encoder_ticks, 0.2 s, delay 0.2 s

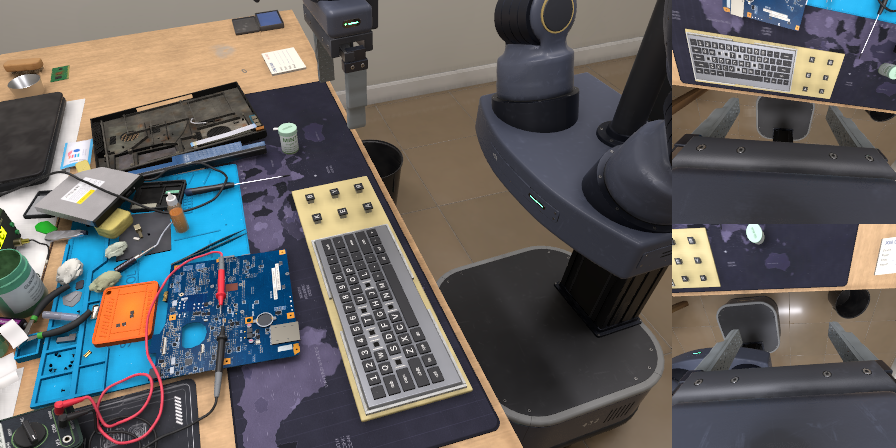R joints -5 3 -6 88 -20 88 0, 393 -319 304, 0 0 -100, 0 -100 0, 110. L joints -30 37 -3 62 -16 90 29, 513 46 286, 0 0 -100, 0 -100 0, 110. Torso joints 420. Base. Camera 668 579 596, -18 -70 -69, -95 30 -6
1993,2084,1983,3053,1824,3053,2045,110,1706,2471,2013,2753,1867,3077,2375,110,420,0,0,2048

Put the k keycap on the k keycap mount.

1993,2083,1984,3054,1824,3053,2046,110,1705,2470,2013,2755,1867,3076,2375,110,420,6,-9,2016
